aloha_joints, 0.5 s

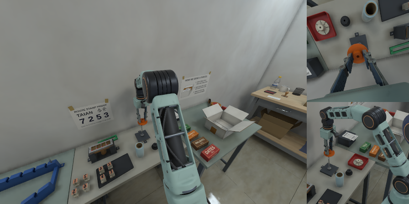R joints 2 36 -1 78 1 66 -13, 601 -25 1039, 0 1 -100, -16 99 1, 35. Torso joints 380. Base. Camera 4 105 1541, 81 -30 -50, -34 -94 0
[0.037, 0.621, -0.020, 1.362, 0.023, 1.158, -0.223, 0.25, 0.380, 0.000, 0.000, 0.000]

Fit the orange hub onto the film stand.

[0.023, 0.635, -0.016, 1.388, 0.024, 1.126, -0.208, 0.00, 0.380, 0.000, 0.000, 0.000]
